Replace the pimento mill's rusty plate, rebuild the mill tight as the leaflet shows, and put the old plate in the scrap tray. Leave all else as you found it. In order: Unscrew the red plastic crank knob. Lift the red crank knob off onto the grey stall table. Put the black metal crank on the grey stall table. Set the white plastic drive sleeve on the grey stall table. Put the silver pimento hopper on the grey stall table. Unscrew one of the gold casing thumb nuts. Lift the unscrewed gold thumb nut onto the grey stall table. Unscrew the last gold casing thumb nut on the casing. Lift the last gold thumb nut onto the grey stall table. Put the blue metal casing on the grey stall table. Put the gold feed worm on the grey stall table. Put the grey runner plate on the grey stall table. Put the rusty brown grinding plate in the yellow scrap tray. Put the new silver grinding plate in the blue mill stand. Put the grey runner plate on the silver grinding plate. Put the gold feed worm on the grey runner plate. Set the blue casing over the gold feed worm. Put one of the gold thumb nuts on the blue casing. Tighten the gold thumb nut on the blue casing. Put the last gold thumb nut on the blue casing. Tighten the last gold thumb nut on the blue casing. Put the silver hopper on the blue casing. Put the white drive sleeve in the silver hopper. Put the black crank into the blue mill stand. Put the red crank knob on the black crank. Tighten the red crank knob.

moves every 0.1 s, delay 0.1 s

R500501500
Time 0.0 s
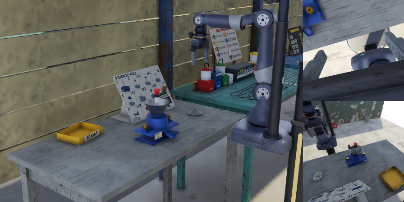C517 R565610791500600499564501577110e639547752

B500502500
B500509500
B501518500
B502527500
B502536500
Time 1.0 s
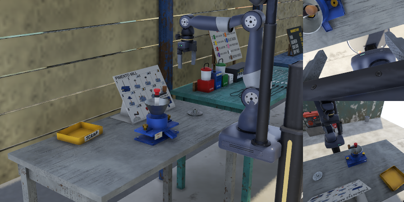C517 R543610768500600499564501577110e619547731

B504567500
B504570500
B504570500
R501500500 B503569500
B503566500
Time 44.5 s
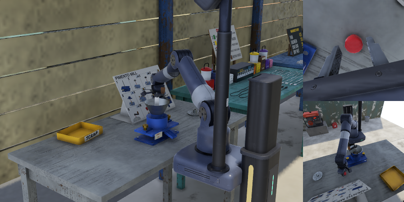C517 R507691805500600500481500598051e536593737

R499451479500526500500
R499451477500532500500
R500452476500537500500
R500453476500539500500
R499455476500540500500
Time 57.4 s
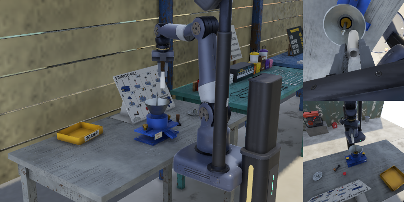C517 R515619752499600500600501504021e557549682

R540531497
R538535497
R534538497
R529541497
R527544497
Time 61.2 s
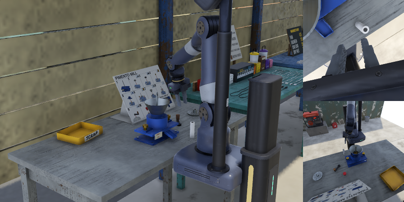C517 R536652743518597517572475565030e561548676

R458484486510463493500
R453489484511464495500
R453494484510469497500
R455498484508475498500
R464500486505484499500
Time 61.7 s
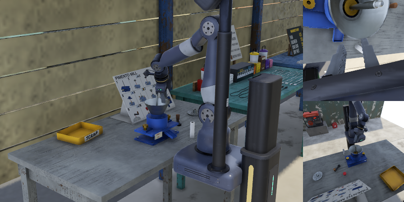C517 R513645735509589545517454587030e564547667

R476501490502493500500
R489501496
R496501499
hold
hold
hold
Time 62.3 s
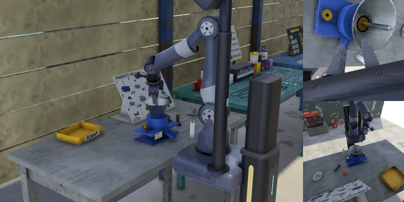C517 R504644731505587549508451587030e562547668

hold
hold
R501501501
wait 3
R501514507500499500500
R502526514
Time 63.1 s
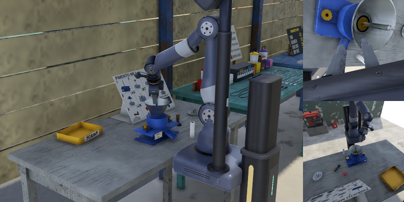C517 R504645731505587548508451587030e562547668

R502531517
R502529516
R502523512500500501500
R501514507
R501507503
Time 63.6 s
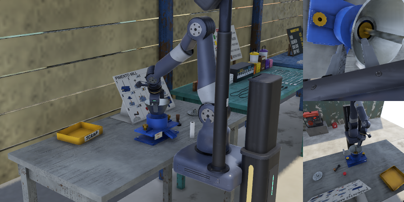C517 R505658739504587548507451587030e552549676

hold
hold
R500500500500500500470
hold
hold
hold
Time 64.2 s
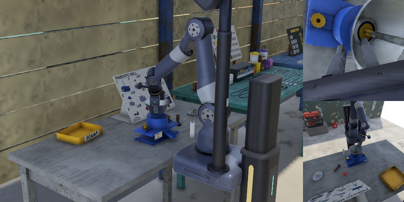C517 R505660740504587549508451587030e551550677

hold
hold
hold
hold
hold
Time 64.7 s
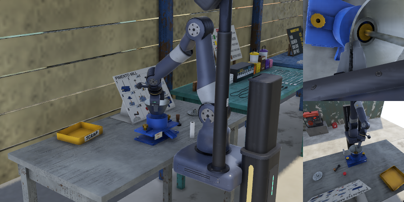C517 R505660740504587549508451587003e551549677

hold
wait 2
R500494500
R500484500
R500469501
R500458501
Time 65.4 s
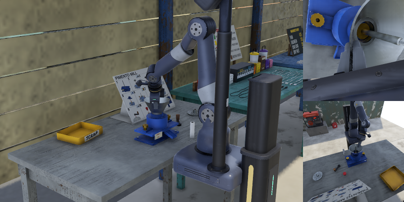C517 R505655740504588548508452587003e553549675

R501451501
R500449501
R500449501
R498453499
R490465494
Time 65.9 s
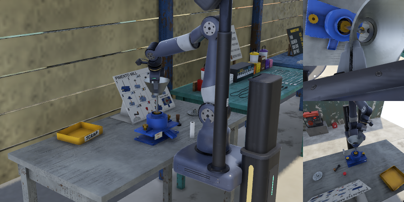C517 R505628740503588548507452587003e565547666

R480480487
R468496480
R460508475501500500500
R457518473
R459522472
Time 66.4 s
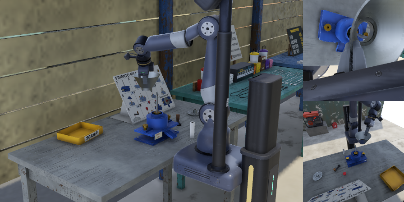C517 R489622730504587549507451587002e562547667

R461525474
R461527475
R462529475
R463531475
R464531476
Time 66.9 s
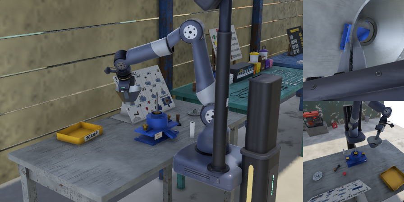C517 R468637715504587549507451587002e542551670

R464532476
R465532476
R465532477
R465532477
R465532477
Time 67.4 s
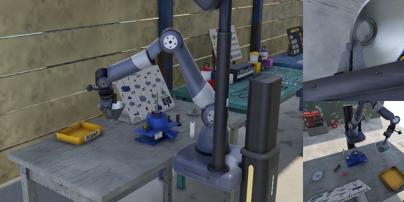C517 R448654702505587549507451587002e520560668

R465533476
R466532477
R465533477
R465532477
R467533478
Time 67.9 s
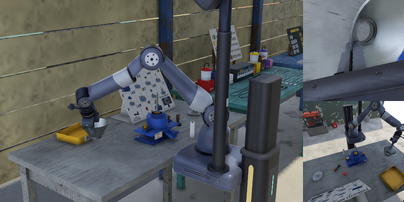C517 R428672689505587549507451587002e500577663

R469533479
R477530485
R486526490
R494518496
R498512499
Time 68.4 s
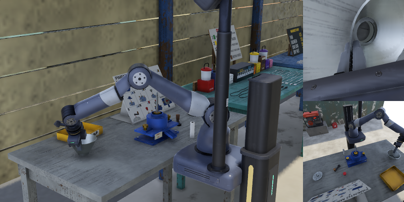C517 R415688680504587548507451587002e487596658

R500506501
R501506501
hold
hold
R501506501499500500528
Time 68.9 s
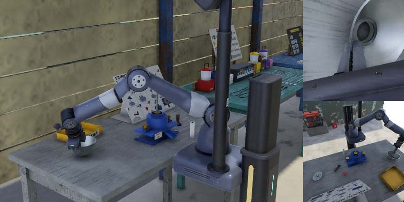C517 R415689680504587550508450586002e486598657

hold
hold
hold
hold
hold
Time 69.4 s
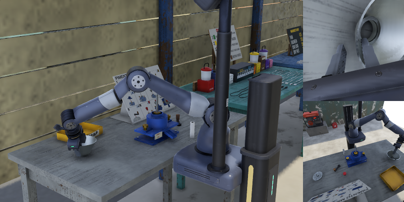C517 R415691680504587549508451587030e486599657

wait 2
R501495497
R500489494
R500482490
R501477489500500500510
R507472495
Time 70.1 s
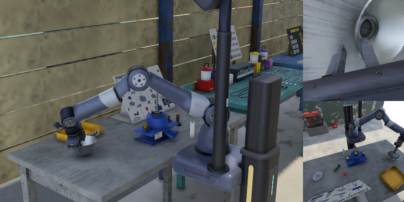C517 R415686678504587549508451587030e487597656

R514468505499501500500
R522467516498504500500
R529466523498506500500
R533469527497508501500
R534470529497510501500
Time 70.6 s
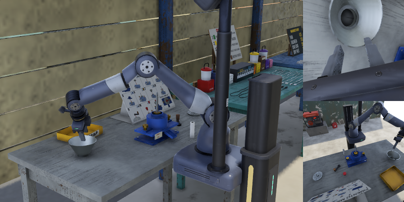C517 R424669682506588547512453587040e496582659

R534473530496511500500
R535474530496512500500
R536475531496512501500
R535477530496513501500
R535477531496514502500
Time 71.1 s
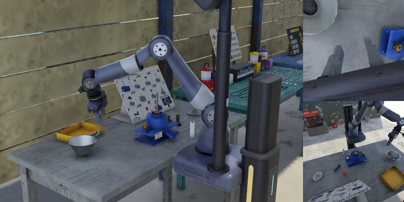C517 R442654698513592538530460586040e511567669

R535478531496514502500
R537479532495514502500
R536481532495514502500
R536482532496515503500
R536484532496515503500
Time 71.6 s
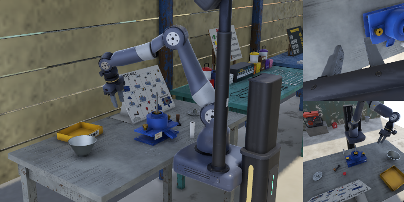C517 R462642716517595526554469578040e527558677

R536485532496515503500
R536486533496516504500
R537487534497516504500
R537489534497515504500
R538491534497515504500
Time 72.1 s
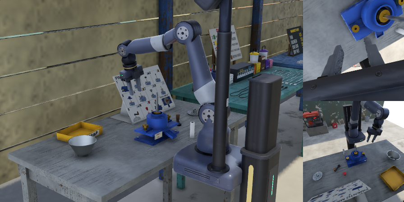C517 R481634733516598513577480561040e540553682

R537493534498514504500
R538496535498514504500
R537501535498514504500
R537506535498513504500
R537512534499512504500
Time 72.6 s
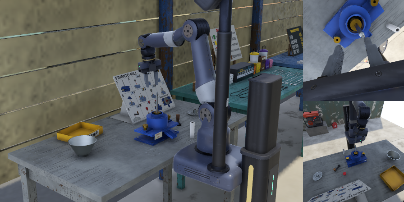C517 R501631752510599504592489538040e548552688

R534521531499512504500
R530530527500511503500
R523540521500510503500
R516546514500509503500
R509549509500507503500
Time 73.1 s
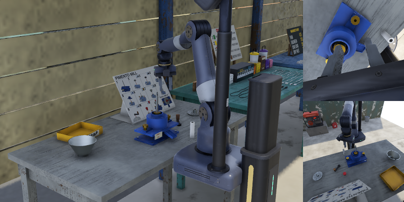C517 R518644768503600500598497518040e551555698

R504547504500505502500
R502539501
R501527500
R500513499
R500504499
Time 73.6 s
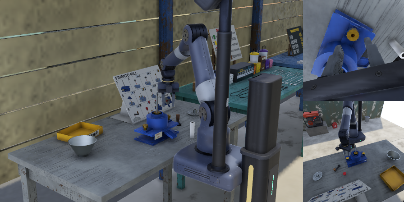C517 R521666771500600500600500510040e549560708

hold
hold
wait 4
R499513500
R499525500500501500500
R500529500
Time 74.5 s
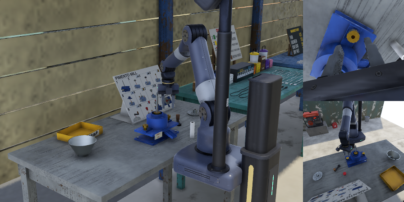C517 R520668771500600500600500510040e548561709

R500525500
R500520500
R500514500
R501507500
hold
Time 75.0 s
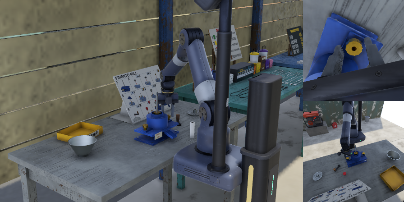C517 R520680771500600500600500509040e545566715

R500501500
R500501500500500500460
hold
hold
hold
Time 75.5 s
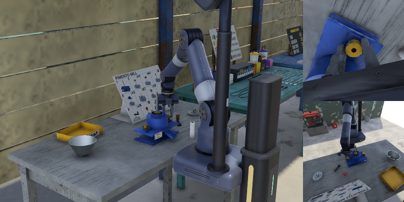C517 R520681772500600500600500509028e545566715

hold
hold
R500500500500477500500
R500500500500455500500
R500500500500448500500
R500500500500447500500
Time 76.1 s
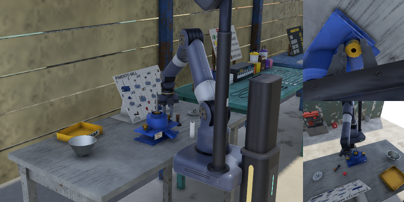C517 R520681772500600500591500541027e545566715

R500500500499446500500
R500500500499446500500
R500500500499447500500
R500500500499447500500
R500500500499446500500
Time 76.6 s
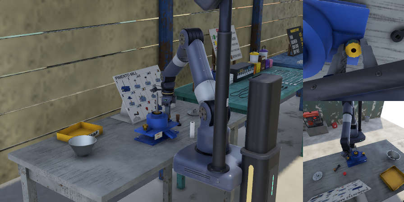C517 R520681771500600500514500599027e545566715

R500500500499447499500
R500500500499447499500
R500500501499447499500
R500500501499446499500
R500500501499446499500
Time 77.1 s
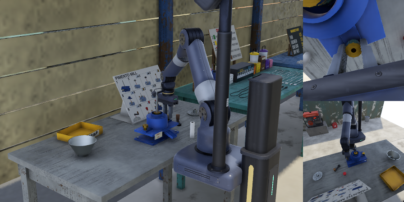C517 R520681771499600500424499565027e545566715

R500500501500446499500
R500500501500449499500
R500500501500468499500
hold
hold
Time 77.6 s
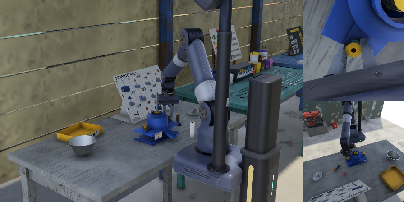C517 R520681771499600500402499483027e546566715

hold
R500500501500500499510
hold
hold
hold
